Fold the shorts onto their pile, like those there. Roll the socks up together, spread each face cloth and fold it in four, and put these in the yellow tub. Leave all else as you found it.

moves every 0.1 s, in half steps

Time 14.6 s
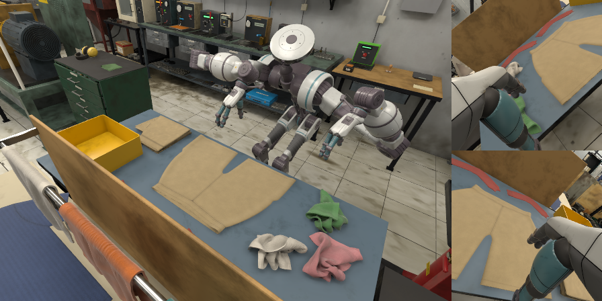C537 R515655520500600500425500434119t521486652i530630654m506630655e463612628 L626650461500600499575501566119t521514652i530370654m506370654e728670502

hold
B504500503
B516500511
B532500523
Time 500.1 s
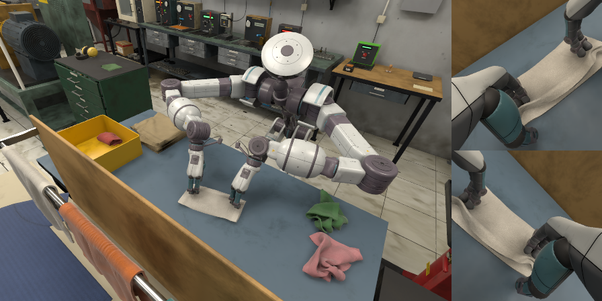C537 R479698444502600510482510402053t521524653i530597654m506597654e429640567 L525697427503600507548492587053t521477653i530403655m506403654e647643412

R500500500i500497500m499499501 L500504500i500502500m500500501
R500496500i500497501 L500500500i500503500m500501501
R500488500i500497501m500498501 L500492500i500503500m500501501
R501478499i500497500e500484500 L503484500i500503500m500502501
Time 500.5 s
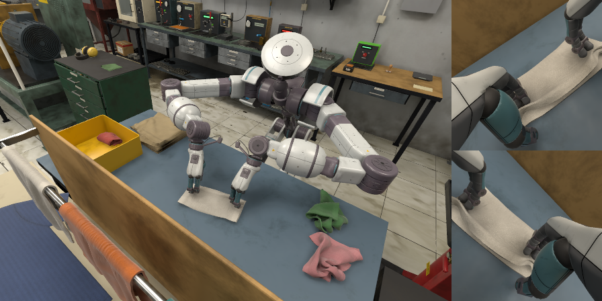C537 R479697444502599510482510402051t521523653i530594655m506595655e429639568 L525696427504600508548491587051t521477653i530406655m506404655e647643412

R501472499m500498500e500480500 L503478500i500503500m500502500
R500472500m500498499 L503474500i500501500m500503499
R500478500 L503474497
R500480500i500501500 L503474497
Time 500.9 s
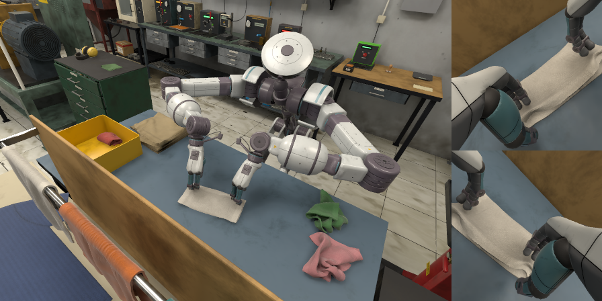C537 R479692443502599510482510402049t521523653i530592654m506593654e429636568 L526691427504600508548491587049t521477653i530408655m506407654e647641412

R501482499497496500500t500499500m500501500 L508474494500502500500
R504484496497490500500i500501500 L517472491497506500500
R506486491497484500500t500498500i500502500m500502500 L527470487496510501500
R508488489497478500500m500501500 L535470487497512503500
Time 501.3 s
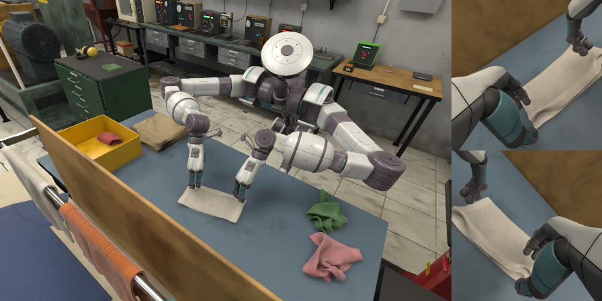C537 R479689443501600509488509401051t521522653i530594654m506594654e429635568 L528686425504600506551493586049t521477653i530408655m506407654e652639413

R510490487494472500500t500498500i500502500m500502500 L542472483497516503500
R511490486493468499500m500501500e500500500 L549474478497520503500
R513490484493464499500t500498500i500502500m500502500 L554474477497522503500e584490523
R514490483493462499500i500501500m500501500 L558472475496522504500e589490529
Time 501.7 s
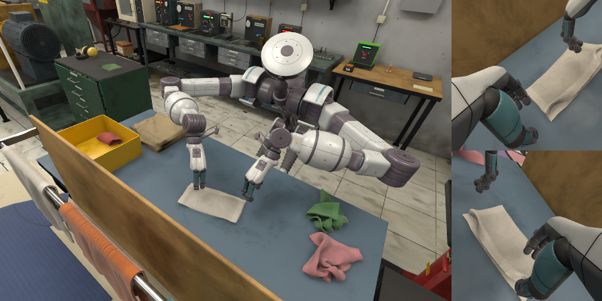C537 R482687440500600505510505401055t521521653i530596654m506596654e429636567 L538680421502600503562496578049t521477653i530408655m506407654e666637416

R515492481493462499500t501498500i500502500m500501500 L559472477496522504500e588490533
R514494480494462500500i500501500m500501500 L558474475497522503500e584494535
R513496482496464499500t500498500i500502500m500502500 L554478477499522501500e578492535
R513498482496466499500 L551480477500520503500
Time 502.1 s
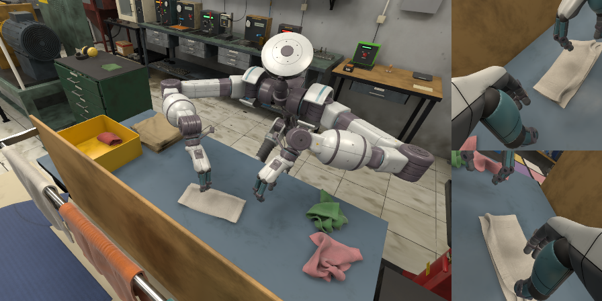C537 R485685435500600500538501408059t521518653i530598654m506598655e429638564 L550675416500600500575500566049t521477653i530408655m506407654e683635423

R513500484497468497500 L546480478500518503500
R514502486499470499500 L545482480500516500500
R513500484500470500500t500499500 L541482481500516500500
R513502484500470500500 L538482481500516500500
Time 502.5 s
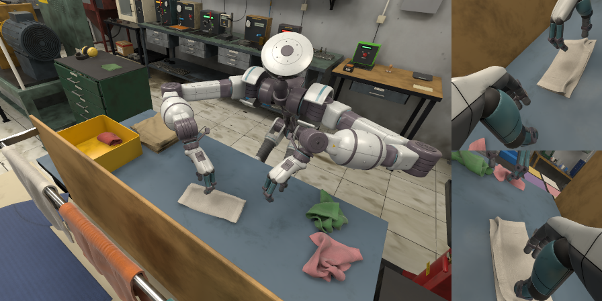C537 R488685432500600499558499418060t521518653i530598654m506598655e431641559 L559671412500600499582501557049t521477653i530408655m506407654e694635429

R513502484500470500500 L538482481501516501500
R513502484499472499500e511508469 L538482481503514500500
R513504484499472499500i500501500m500501500 L538484481501514499500
R513504484500470500500 L537486483500514500500t500499500
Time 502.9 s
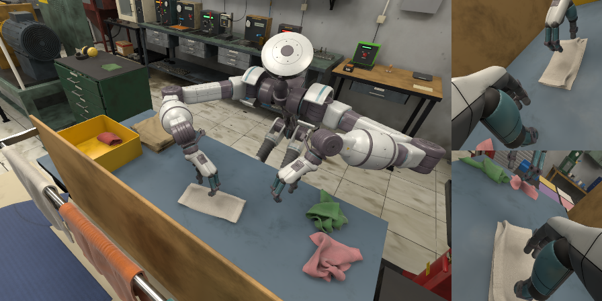C537 R490686429501600498573498432061t521517653i530599654m506599655e433643553 L567667408500600500588500548049t521477653i530408655m506407654e701635434

R513506484500470500500t500499500i500501500m500501500 L537486483500514500500i500502500
R513504484500470500500 L535486481500514500500t501496500i500504500m500502500
R514506486500470500500 L535488481500514500500t500499500i500501500m500501500
R514508486500468500500e521508456 L534488483500514500500t500501500i500499500
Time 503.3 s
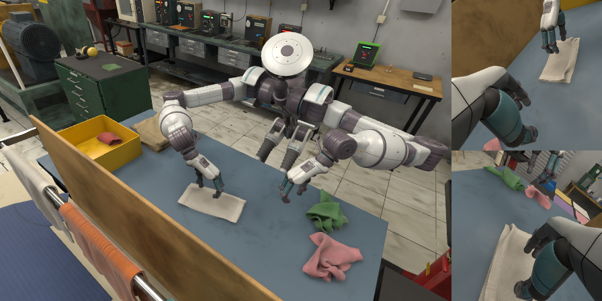C537 R493687426501600498586498449062t521517653i530599654m506599655e436646545 L574665405500600499592501539045t521475653i530410655m506409654e706635438

R514508486500470500500t500499500i500501500m500501500e519502460 L532490484501512499500t500501500
R511508486500474500500 L528492486501510499500
R508506489501482501500 L521494490501508501500
R507506493503486500500 L515496493500506500500
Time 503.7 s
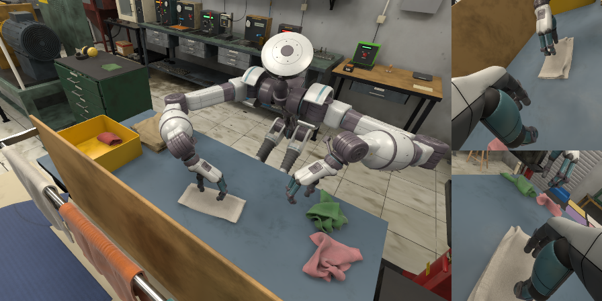C537 R495688424502600499593498464064t521516653i530600654m506600654e440647538 L579663402499600500594501533047t521475653i530409655m506409654e710634441

R504502496 L510498496500504500500
R501502499500496500500
hold
hold
hold
